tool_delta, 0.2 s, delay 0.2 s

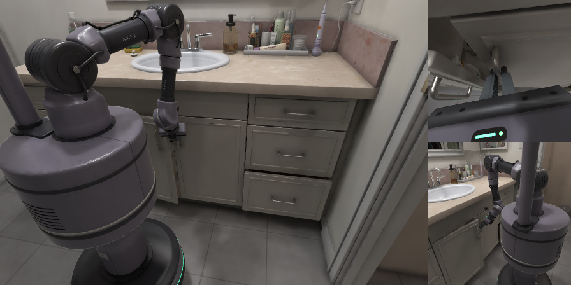R -192 591 954, 0 77 64, 100 0 1, 10. Camera 1043, -2 55 84, 100 3 0

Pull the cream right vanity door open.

R493500494500500500490
